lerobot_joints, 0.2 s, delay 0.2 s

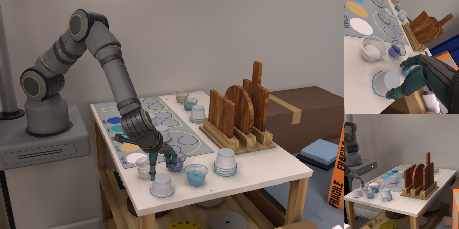R joints 41 40 -25 101 64 63 -135, 346 -305 69, 2 -3 -100, 85 52 0, 68, tips 13 -1 105, 20 79 106, 5 79 105. Torso joints 539. Base. Camera 53 -1148 616, 33 86 -38, 93 -36 0
{"j1.pos": 40.6, "j2.pos": 40.4, "j3.pos": -25.3, "j4.pos": 101.1, "j5.pos": 63.9, "j6.pos": 63.0, "j7.pos": -135.0, "grip.pos": 84, "thumb_x.pos": 12.6, "thumb_y.pos": -1.1, "thumb_z.pos": 104.8, "index_x.pos": 20.3, "index_y.pos": 79.0, "index_z.pos": 105.6, "middle_x.pos": 5.4, "middle_y.pos": 79.4, "middle_z.pos": 105.4, "t1.pos": 538.6, "forward.pos": 0.0, "left.pos": 0.0, "turn_left.pos": 0.0}

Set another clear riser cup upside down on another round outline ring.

{"j1.pos": 42.4, "j2.pos": 45.6, "j3.pos": -22.9, "j4.pos": 100.2, "j5.pos": 67.0, "j6.pos": 60.3, "j7.pos": -139.2, "grip.pos": 84, "thumb_x.pos": 12.9, "thumb_y.pos": -0.6, "thumb_z.pos": 104.8, "index_x.pos": 20.2, "index_y.pos": 79.0, "index_z.pos": 105.5, "middle_x.pos": 5.3, "middle_y.pos": 79.6, "middle_z.pos": 105.4, "t1.pos": 538.7, "forward.pos": 0.1, "left.pos": 0.0, "turn_left.pos": 0.0}
